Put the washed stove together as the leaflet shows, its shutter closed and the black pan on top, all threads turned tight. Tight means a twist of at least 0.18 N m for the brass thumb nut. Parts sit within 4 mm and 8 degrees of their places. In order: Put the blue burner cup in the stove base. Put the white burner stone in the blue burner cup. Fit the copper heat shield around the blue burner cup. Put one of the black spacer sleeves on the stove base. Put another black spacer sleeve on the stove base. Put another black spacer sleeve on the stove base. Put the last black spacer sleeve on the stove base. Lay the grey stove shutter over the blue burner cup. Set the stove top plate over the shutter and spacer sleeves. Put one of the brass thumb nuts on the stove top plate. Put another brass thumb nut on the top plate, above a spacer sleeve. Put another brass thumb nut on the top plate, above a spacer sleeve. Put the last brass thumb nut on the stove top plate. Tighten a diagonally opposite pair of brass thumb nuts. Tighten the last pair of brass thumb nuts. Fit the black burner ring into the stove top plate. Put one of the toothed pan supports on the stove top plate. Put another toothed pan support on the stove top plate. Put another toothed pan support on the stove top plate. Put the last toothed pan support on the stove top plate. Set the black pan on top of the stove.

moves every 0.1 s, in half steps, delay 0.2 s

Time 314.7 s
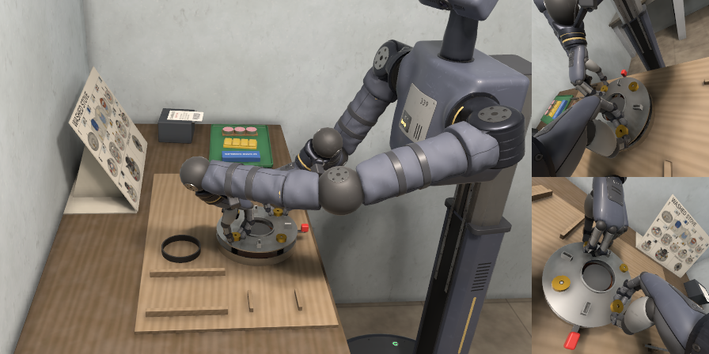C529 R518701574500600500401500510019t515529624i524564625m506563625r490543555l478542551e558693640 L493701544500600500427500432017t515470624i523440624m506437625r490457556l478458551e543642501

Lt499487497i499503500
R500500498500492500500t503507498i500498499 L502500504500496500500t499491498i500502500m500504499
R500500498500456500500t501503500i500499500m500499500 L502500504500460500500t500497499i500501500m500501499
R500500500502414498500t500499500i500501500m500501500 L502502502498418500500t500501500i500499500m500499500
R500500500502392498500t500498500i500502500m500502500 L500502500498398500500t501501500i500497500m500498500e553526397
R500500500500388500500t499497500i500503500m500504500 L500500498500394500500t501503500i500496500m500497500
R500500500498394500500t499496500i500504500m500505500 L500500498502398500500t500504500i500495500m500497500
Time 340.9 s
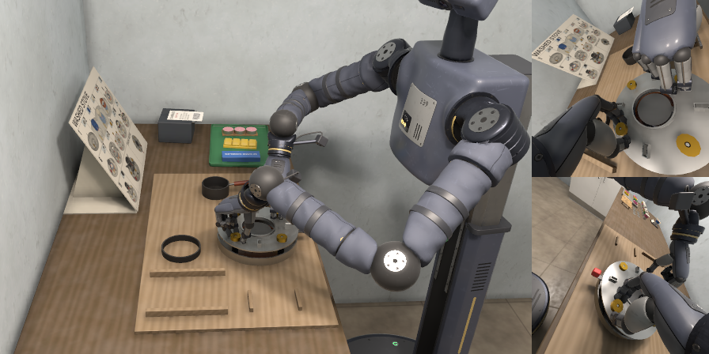C529 R518701575500600501492501400021t515531624i524566625m506567625r490540565l478539558e538663675 L494701545500600500573500431022t515469624i524435625m506430625r491460565l478461559e569669479

R500500500500488498500i499490497m500494498r500500497l501501498 L496500496500482502500r500500497l500500498
R502500500500548498500r500500497l500501498 L498500496500564502500i499506498m499509497r500500497l500500498
R502500500500574500500l500500498 L500500496500600500500t500488496l500500498
R502500500500580500500t503512496i499492498r500501497l500500498 L498500496500606500500t499488496m500508498r500499497l500499498
R500500500500580500500t504511497m500495498l500501498e530536499 L496498498500608500500i499505499l500499498
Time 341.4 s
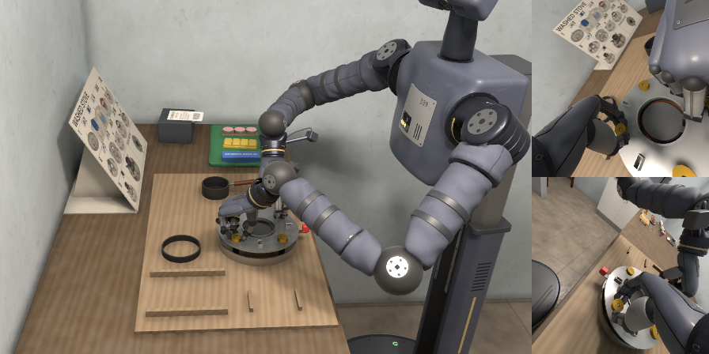C529 R518701575500600500503500400017t513533624i524566625m506565624r490540560l479540554e535660674 L494701545500600500582500442015t517465623i524439624m506432625r490460560l479460554e572674482

R500500500500580502500t504510497i499493498r500501498l500501498 L496498500502608500500e447464529
R500498500500582502500r500501498 L496500502502608500500t498489496i499504499r499499498l500499498
R500498498500582500500t503509498m500496499l500501499 L498498502502608500500t498490497i499503499m500506498
R500500498500582500500i498494499r499501499 L498498504502608500500t498492497i499502499m500505498r500499499e426440569
R498498500500576502500m500497499 L498498504502602498500t498492498i500501500r500498499
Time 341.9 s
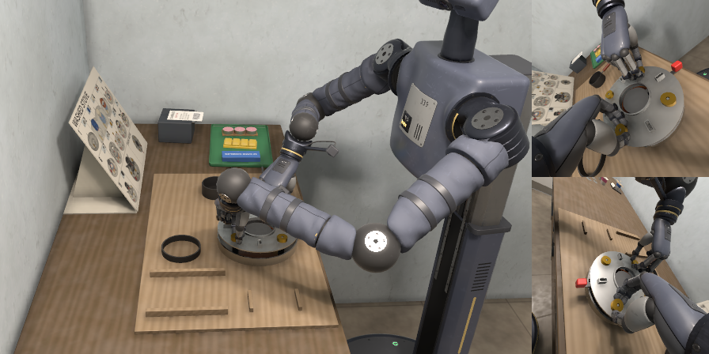C529 R519701575501600500433501425017t514533624i524566625m506564624r490542556l478541551e543670672 L493701544500600499495499400015t517466623i524440624m506433625r490458557l478459551e560663485

R498498500500548502500t503508498i499496499m500499500r500501500 L500498504502564498500t498492498m500504499
R498498500500518502500t502507498r500501500 Lt498490497
Rt502504499i500498499m500501500r500500501l501499501 L500498504502504500500t499492497m500502499
Rr500499502l501499502 Lt499493499i499501500m500502500
Rr500499502 Lt499495499
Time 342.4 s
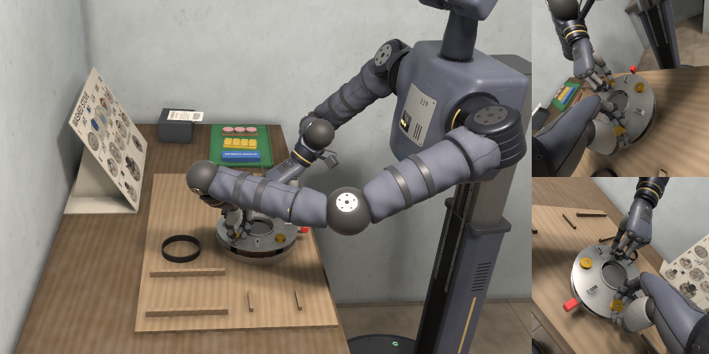C529 R519701575501600500408500461018t515531624i524565625m506564625r490543556l478542551e546680661 L493701544500600499441500419013t515466623i524441624m506435625r490457556l478458551e547652499

Rt503507498i499497499m500498499
Rt503510497i499496499m500497499r500501500 Lt499497499i500499500m500501500r500501501l501500501
Rt503512497i499495499m500496499r500501499l500500499 Lt499498499i501498500r500501502l501501502
Rt503514496i499494499m500496499r500501498 Lt499499500m501500500r500501503
Lt499499500i501498501r500501503l500501503
Rl500501499 Lt500499500r500501503l500501503
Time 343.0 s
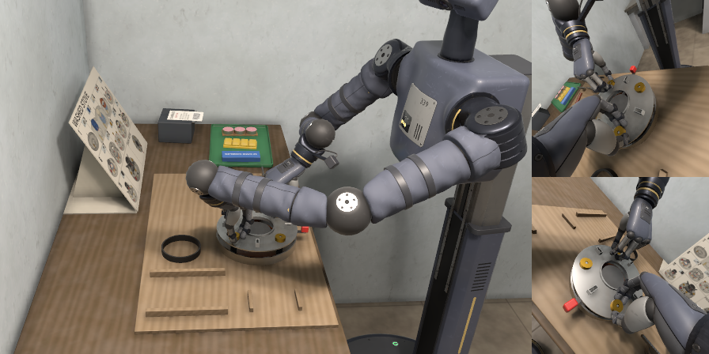C529 R519701575500600500408500461018t515531624i523565625m506564624r490543558l479541553e546680661 L493701544500600500441500420015t515467624i523441624m506434625r490458557l479459552e547652499

Rt503512497m500497499 Lr500501503
Rt503511497i500495498m500498499 L500500502500480500500t500499500i500499500m499499500
Rt503510498i500496499 L498500502500438500500t499504500i500495500m499497500r500500502l500500502
R500500498t502509498m500499500 L498502500500404500500t499508500i500490500m500494500r500500502l500500503
L498502500500394500500t499510500i500490500m500494500r500500502e564544424
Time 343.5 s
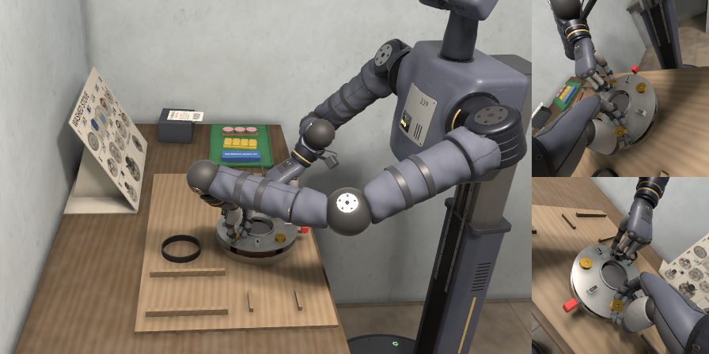C529 R518701575500600500408500461018t515531624i523565625m506563624r490543556l478542551e546680661 L493701545500600500445500416018t516469625i524439625m507434625r490459561l478460555e548653498

R498500498t502508498i499497499 L496500502500394500500i500493500r500500502
Rt502506498i499498499m500499499 L496500504500396500500m500498500r500500502l501500501
R498500498t502505499m500500499r500500501l501499501 L498500504500396500500t500492500i500505500m500505500r500501502l501501501e554550484
L500500502500398500500t500493500i500505500m500505500
Rt502509497i500496499m500499500 L500500502500396500500t500493500i500505500m500505500e532546518
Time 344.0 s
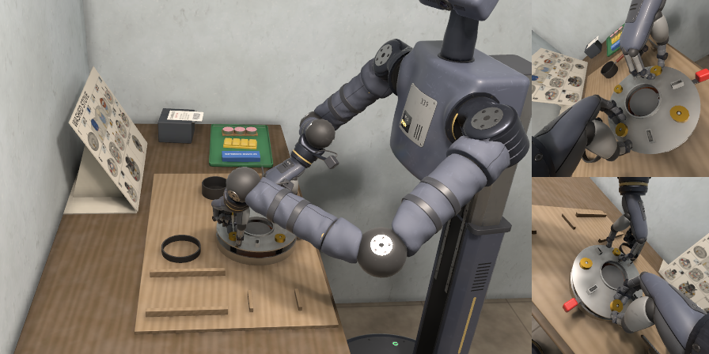C529 R518701574500600500408500461018t515531624i524565625m506564624r490543556l478542551e546680660 L492701546500600499538499407037t515479625i524427625m506427625r490459565l478460559e564664480

Rt503513496i500495499m500497499 L500500500500394500500t500496500i500505500m500501500
Rr499500499 L500500500500420502500t500499500i500501500
Ri499494499l500501499 L500502500500502500500t501495498i499502499m500503498r500500499l500500499
Rt502509498i499495499m500498500 L500504498498576498500t501489497i499504499m500506498r500500497l500500498
Rt501508498 L500502496498602500500t501485495i499506498m500508497l501500497
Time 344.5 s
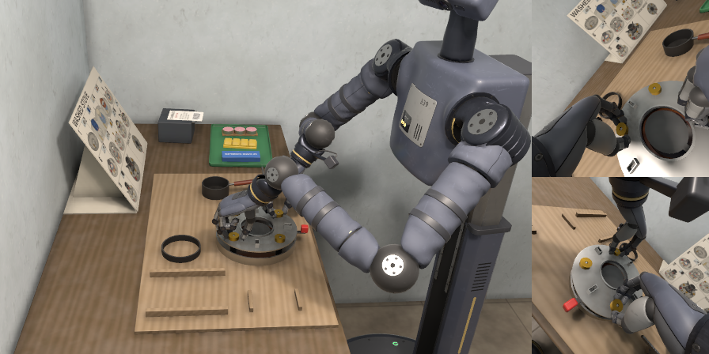C529 R518701574500600500408500461018t515532624i524565625m506564624r490543557l479541552e546680660 L492700546499600500596501474023t515471625i524434625m506431626r490460566l479461559e571676486

Rt502509498 L500500498500606500500r500500497
Rt502510497 L498500500502606498500t500487496i499506499m500509498r500500497l501499497
L498498502502606498500t500488496r500500497
Rt502506498i499497499m499500500 L498498502502608500500m500508498r500500497l500500498
L500500502502610500500t499487496i500504499r500500497l500500498
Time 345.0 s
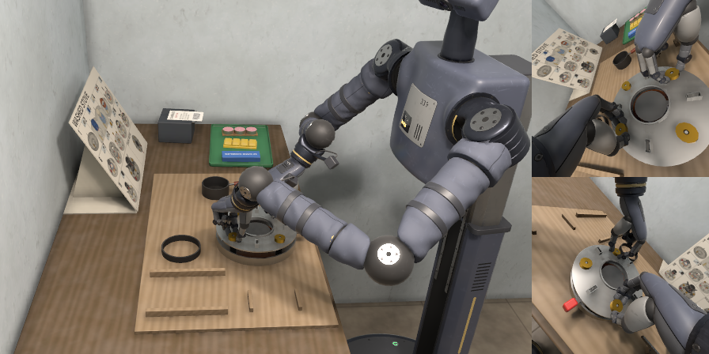C529 R518701574500600500408500461018t515531624i524565625m506563624r489543556l478542551e546680660 L492701545500600499542499409016t516466623i523437624m506433624r490460562l479461556e565666481

Rr500500501l500499501 L500500504500610500500t497489496i500502499m500505498l500500498
Rt501508498 L500498504500594500500t497492498m500504499
Rt501509498i500495499m501498499r501500500 L500498504500516498500t499499500i500498501m500501500r500500501l500500501
Rt501510498r500500499l501500499 L502500500498434498500t501503501i500497501m500499500
L505502494498398500500t501506501i500496501m500497500
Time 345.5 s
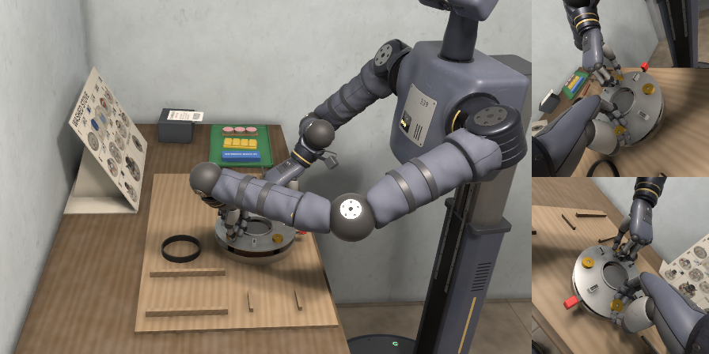C529 R518701574500600500408500461018t516531624i523566625m505564624r490543557l478541552e546680660 L491701546500600501448500415012t518465623i523440624m506435625r491460558l479460552e548653498

Rt500508498l500501499 L503500492500392500500t501507501i500496500m500497500
Rt500507498r500501499 L500500496500392500500t500506500i500495500m500497499
Rt500506498i499495499 L498500500500394500500t497501500i501501500m500501499r499500507l500501506e562548468
L498500500500394502500t497496499i500502500m499505499r499499506e553552494
Ri499493498 L498500496498392502500t498489498i500505499m499510498r500499502l500500502
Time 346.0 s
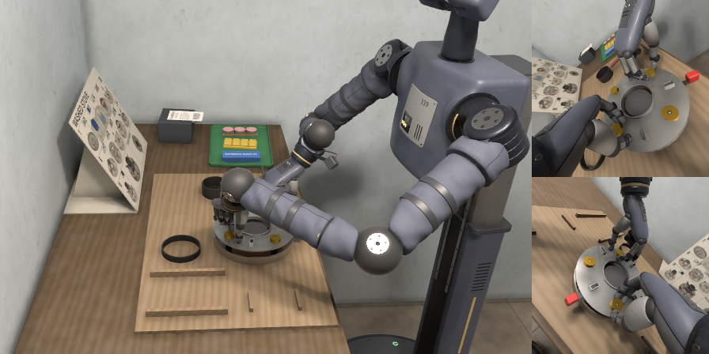C529 R518701574500600500408500461018t516533624i524567626m506564624r490543556l478542551e546680660 L492701546501600500528500404026t519471624i523434625m507426626r491460559l479460554e562664482

Rt499504499m500498500 L500500498498392500500t500485496i499506498m499511497r500500497l501499498
Ri499495499 L500500500500398500500t501487496i499506498m500510497r500500497
Rt501506499i499494499m500497499r500500501 L498500500500466502500r500500497l501499497
Rt501507498 L498500498498552502500r500500497
Ri499495499 L498500496500596500500t502489496l500500498
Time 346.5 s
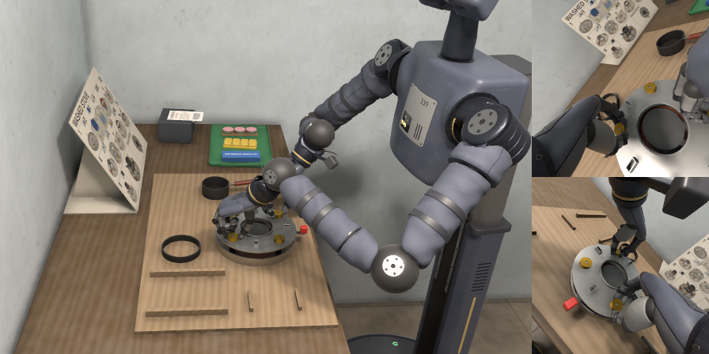C529 R518701574500600500408500461018t515533624i524567625m506565625r490543556l478542551e546680660 L492701546501600500596499471014t515464623i523439624m506430625r490460562l479461557e571677487

Rt501504499i499496499m500498499 L498500496502606500500r500499497l500500498e474460477
Rt501502499i499497499m500499499r500499500l501499501 L496498498500606500500t498490497i500502500l500500498
Rm500499500r500499502l501499502 L496498500502606500500
Ri499495499r500499502l501499502 L494498499502606500500t494492498i500502500m499507498r500499498l500499498
Rt501506499i498493498m500496499 L494498499502608500500t496494498i500502500
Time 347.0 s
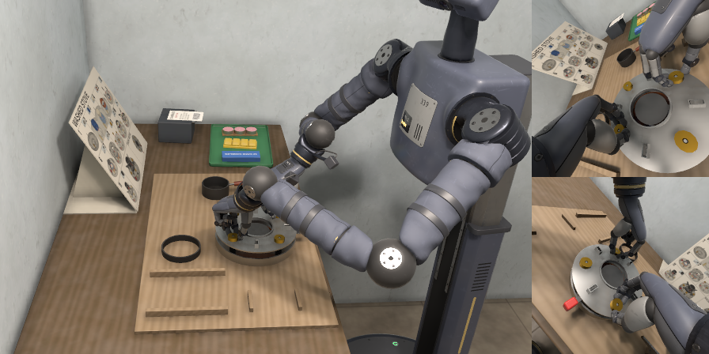C529 R518701574500600500408500461018t515533624i524567626m507565625r490543557l478542551e546680660 L493701546501600499549499413009t520461622i523441623m507433624r490459558l479460553e566668482

Rt501510498i498490498m499494498r500500499 L496496502502610500500t496497499i500501500m500505499r500499499
Rt501510497i498490497m499494497l500501499 L496496502502612500500t496501501i500500501m500503500r499499499l500499499
Rr500501498 L496496502502582500500t496504502i500499501m500501500l500499500
Rt500507498i499493498m500496498l500501498 L498494502502536500500t496509503i500497501m500499501r500499501
Rt500507498i499494499m501497499 L500496500t497515503i501495501r500502510l501503508
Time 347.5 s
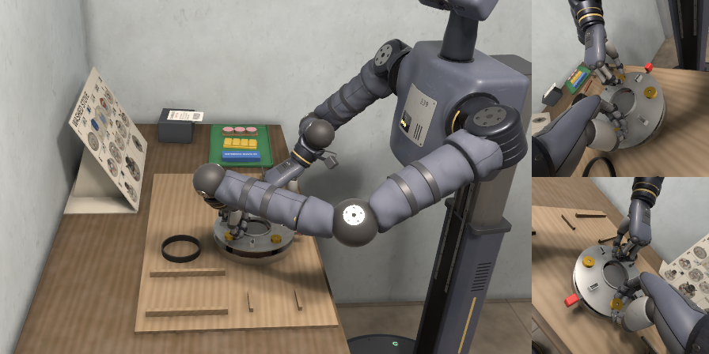C529 R518701574500600500408500461017t516534624i524567626m506564625r490542558l478541553e545680660 L492701545500600499451499413000t519455620i523442624m506438624r490458556l478459551e549654498

Rt500508498i499492498r500500499 Lt497515502m500499501l501503508
Lm500501501
Rt500504499i500496499m500498499 Lt499510500i500491500m500492500r500500502
R502498500t500500499i500501500m499500500 L500498502t500508500i500490500m500490500l500500501
Rt500498500i500502500m499502500r500500501 Li500492500
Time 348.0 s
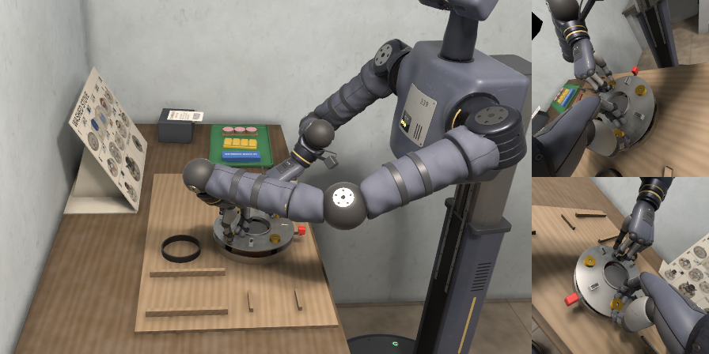C529 R518701574500600500408500461017t515533624i524567625m507564624r490543556l478542551e546680660 L492701546500600500438500422020t515472624i524437625m506437625r490460565l479461559e546651502

Rt500497500i500503500m500503500
R500496500t500496500i500504500m500504500 L500498498
Rt500491500i500506500m500507500r500499502l500499502 L500496498
R500490500t500491501i500503500r500500504l501497503 L500490500
R500480500r500498506l500499504 L502482500500502500500
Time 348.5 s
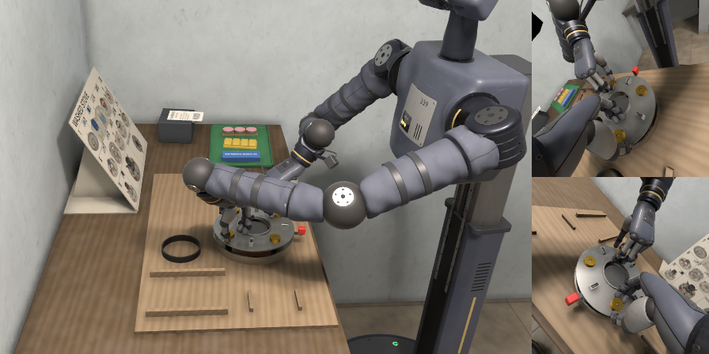C529 R518701574500600500408500461024t515530624i524571626m506568625r490543557l478542551e545680660 L491700546500600500438500422038t515480624i524427626m506427625r490460566l478461560e546651502

R500476500i500499500m501501501r500500504l500499503 L502476500
R500478500t500498500r500500502 L500476500
R500484500r500500502l500500502 L500482500e497486492
R500492500l501500502 L500492500
hold
